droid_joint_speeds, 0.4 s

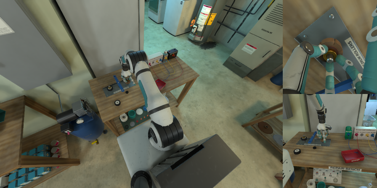R joints 6 65 65 0 49 -97, 728 -65 907, 0 0 -100, -2 100 0, 24, tips 0 -20 147, 109 -35 132, 12 16 147, -12 16 147, -110 -36 132. Torso joints 812. Camera 6 153 1746, 49 -26 -83, -47 -88 0

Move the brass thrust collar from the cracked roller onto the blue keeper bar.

[0.00, -0.13, 0.07, 0.00, 0.06, 0.00, 0.96, 0.000, 0.023, -0.014, -0.024, 0.009, 0.020, -0.011, -0.017, -0.008, 0.011, -0.014, -0.008, 0.025, 0.007, 0.021, 0.000]
